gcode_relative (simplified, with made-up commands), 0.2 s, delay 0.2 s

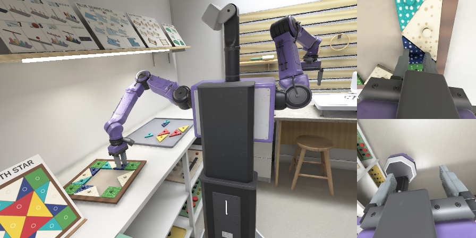R 474 -346 323, 0 0 -100, 0 -100 0, 94. L -127 563 31, 0 0 -100, 100 -8 0, 32. Base. Camera -834 -142 564, 86 41 -32, 40 -91 -11

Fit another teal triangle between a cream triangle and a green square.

T2 G91 G1 X2.7 Y0.7 Z12.7 A0.0 B0.0 C-0.3 S31.7
